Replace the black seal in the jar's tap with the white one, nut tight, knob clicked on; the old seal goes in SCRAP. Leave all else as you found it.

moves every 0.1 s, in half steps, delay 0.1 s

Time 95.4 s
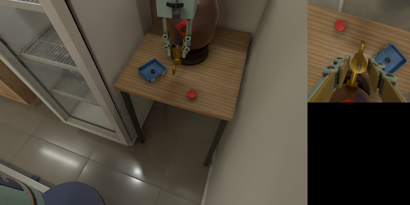C555 R509634404500600500402500520045e445466349

R500500500500420500500
R500500500500420500500
R498500499500422500500
R500500500500422500500
R500500500500422500500
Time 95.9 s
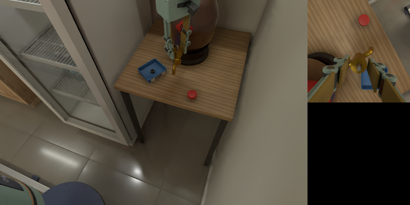C555 R509634404500600500415500447045e445466349

R500500500500422500500
R500500500500422500500
R500500500500422500500
R500500500500422500500
R500500500500422500500
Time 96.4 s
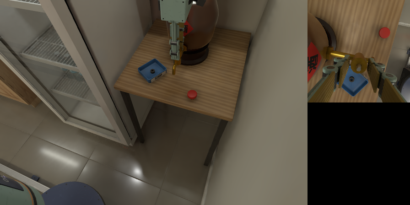C555 R509634404500600500468500405045e445466349

R500500500498422499500
R500500500498420499500
R500500500500420500500
R500500500500422500500
R500500500500422500500
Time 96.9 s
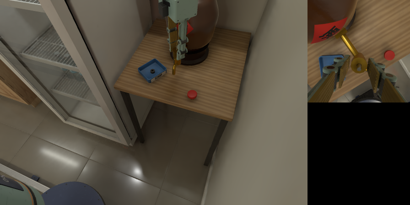C555 R508634404500600500549500413045e445466349

R500500500500422500500
R500500500500422500500
R500500500500422500500
R500500500500422500500
R500500500500422500500
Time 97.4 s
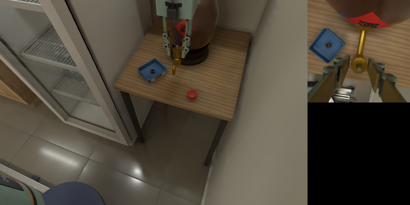C555 R508634404500600500593500464045e445466349

R500500500500422500500
R500500500500422500500
R500500500500422500500
R500500500500422500500
R500500500500422500500
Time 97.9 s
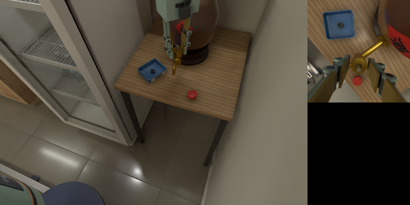C555 R508634404500600500593500538045e445466349

R500500500500422500500
R500500500500420500500
R500500500500420500500
R500500500500422500500
R500500500500422500500
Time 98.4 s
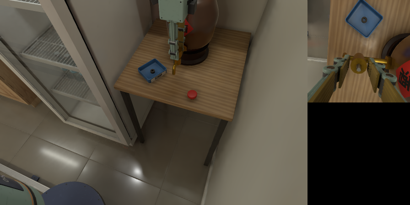C555 R508634404500600500533500594045e444466349

R500500500500422500500
R500500500500422500500
R500500500500440500500
R500500500500472500500
hold
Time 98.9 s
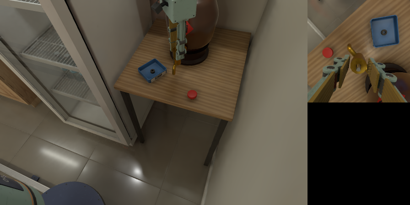C555 R508634404500600500464500593045e444466349

hold
R500500500500502500481
hold
hold
hold
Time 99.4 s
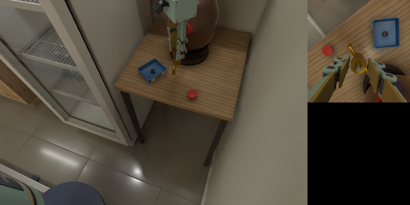C555 R508634404500600500462500592044e444466349

hold
hold
R500500500500518500500
R500500500500550500500
R500500500500572500500
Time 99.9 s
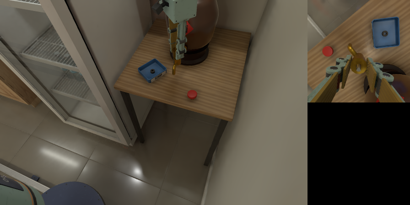C555 R508634404500600500467500594036e444466349

R500500500500578500500
R500500500500578500500
R500500500500580500500
R500500500500580500500
R500500500500578500500
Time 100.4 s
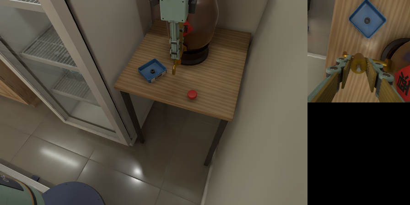C555 R508634404500600500531500595036e445467349

R500500500500578500500
R500500500500578500500
R501500498500578500500
R501500498500578500500
R500500500500580500500
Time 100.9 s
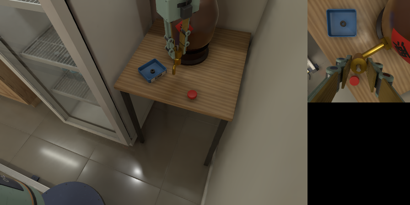C555 R509634404500600500592500540036e445467349

R498500499500580500500
R498500499500578500500
R499500497500578500500
R499500497500578500500
R499500497500578500500
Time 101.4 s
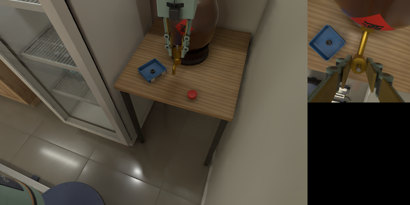C555 R509634404500600500594500466036e445467349

R498500499500578500500
R498500499500578500500
R498500499500578500500
R498500499499580502500
R498500499499580502500
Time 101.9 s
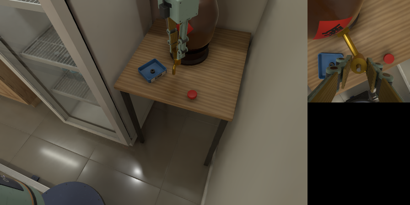C555 R509634404500600500544500410036e445466349

R498500499500578500500
R498500499500578500500
R498500499499578502500
R498500499499578502500
R498500499500580500500
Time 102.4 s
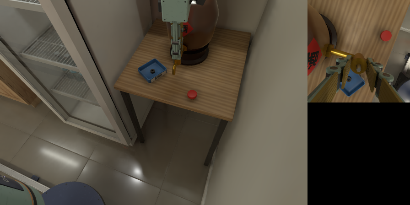C555 R509634404500600500477500403036e445467349

R498500499500580500500
R497500501500578500500
R497500501500578500500
R499500502502578501500
R500498500502578501500
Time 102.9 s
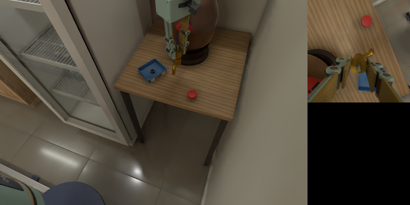C555 R509634404501600499412500452036e445467349

R500498500502578501500
R499498502500578500500
R499498502500578500500
R499498502500578500500
R500498500502578501500
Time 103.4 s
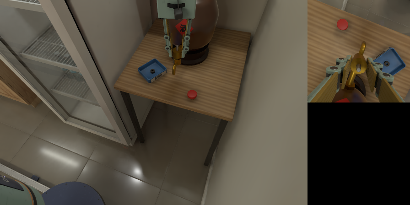C555 R509634404500600499403500525036e445467349

R500498500502554501500
R500498500500522500500
hold
hold
hold
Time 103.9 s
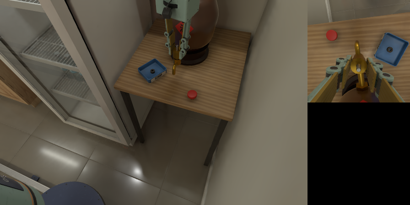C555 R508634404500600500421500561036e445467349

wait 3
R500496500
hold
hold
R500496500500500500510
R500496500500500500509
hold
hold
R500502500500490500500
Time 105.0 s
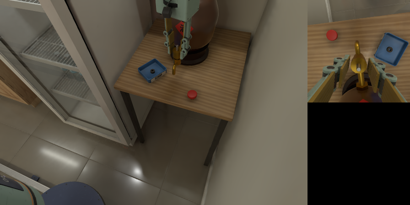C555 R509634404500600500421500561045e445466349

R500502500500460500500
R500500500500432500500
R500500500500422500500
R500500500500420500500
R500500500500422500500
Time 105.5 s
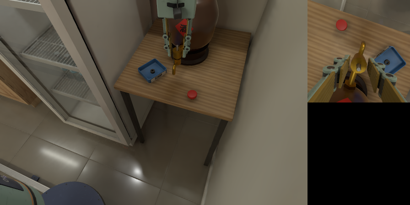C555 R509634404500600500402500522045e445466349

R500500500500422500500
R500500500500422500500
R500500500500422500500
R500500500500422500500
R500500500500422500500
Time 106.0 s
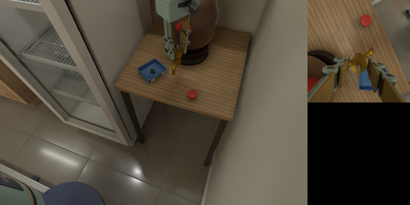C555 R509634404500600500419500442045e444466349

R500500500499420502500
R500500500499420502500
R500500500500422500500
R500500500500422500500
R500500500500422500500
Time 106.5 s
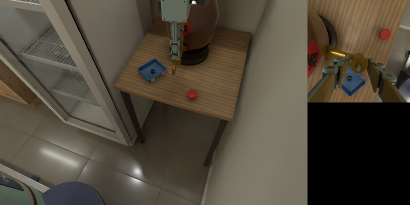C555 R508634404500600500482500402045e445467349

R500502500500422500500
R500500500500422500500
R500500500500422500500
R500500500500422500500
R500498500500422500500
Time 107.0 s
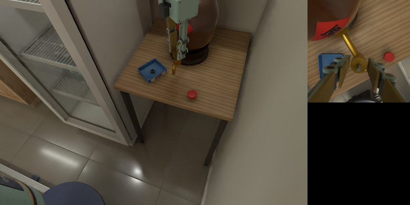C555 R508634404500600500554500416045e445467349

R500500500500422500500
R500500500500422500500
R500500500500422500500
R500500500500422500500
R500500500500422500500
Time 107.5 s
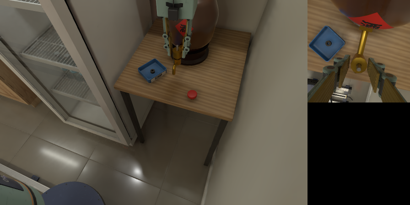C555 R508634404500600500597500477045e445467349

R500500500500422500500
R500500500500420500500
R500500500500420500500
R500500500500422500500
R500500500500422500500
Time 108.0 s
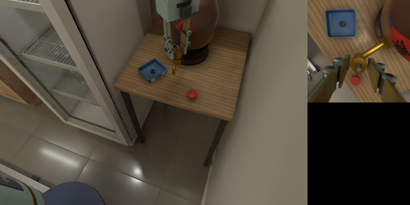C555 R508634404500600500586500551045e445467349

R500500500500422500500
R500500500500422500500
R500500500500422500500
R500500500500422500500
R500500500500422500500
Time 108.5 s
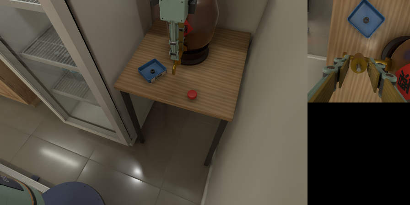C555 R508634404500600500528500596045e445466349

R500500500500422500500
R500500500500422500500
R500500500500436500500
R500500500500468500500
hold
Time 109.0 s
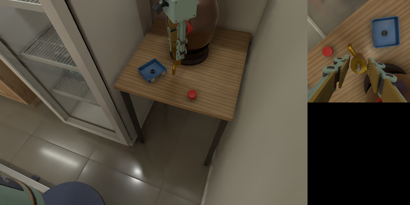C555 R508634404500600500462500593045e444466349

hold
R500500500500502500481
hold
hold
hold
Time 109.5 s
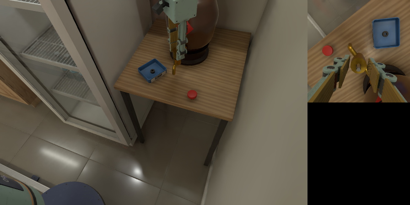C555 R508634404500600500462500592042e444466349

hold
hold
R500500500500516500500
R500500500500548500500
R500500500500570500500
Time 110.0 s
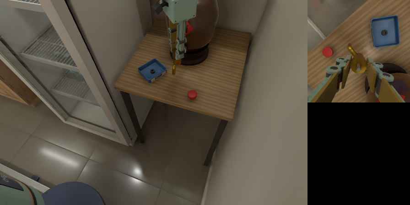C555 R508634404500600500471500596036e444466349

R500500500500578500500
R500500500500578500500
R500500500500578500500
R500500500502578501500
R500500500502578501500
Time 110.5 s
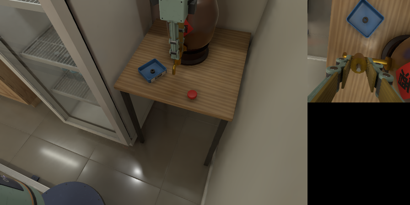C555 R508634404500600500537500593036e445467349

R500500500500580500500
R500500500500580500500
R500500500500578500500
R500500500500578500500
R500500500500578500500
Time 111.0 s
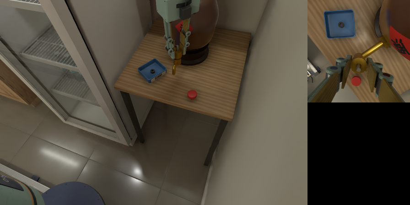C555 R509634404500600500594500534036e445467349

R500500500500578500500
R500500500500578500500
R500500500500580500500
R500500500500580500500
R500500500500578500500
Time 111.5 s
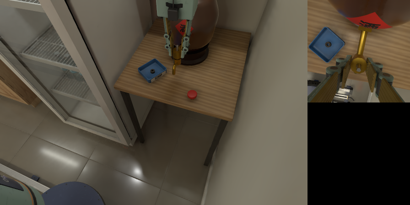C555 R509634404500600500591500460036e445467349

R498500499500578500500
R498500499500578500500
R498500499500578500500
R500498500500578500500
R498498499500578500500
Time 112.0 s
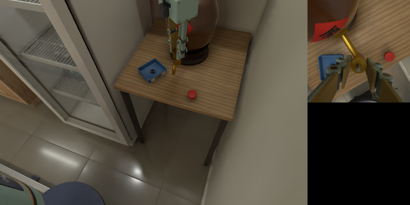C555 R509634404500600500539500408036e445467349

R498498499500578500500
R498498499500580500500
R500498500499580502500
R500498500499578502500
R498498499500578500500
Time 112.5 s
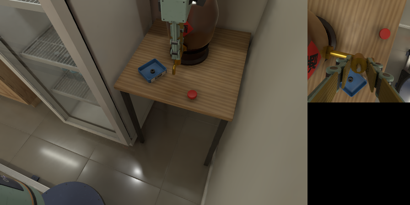C555 R509634404500600500464500407036e445467349

R498498499500578500500
R498498499500578500500
R500498500500578500500
R500498500500578500500
R500498500500578500500
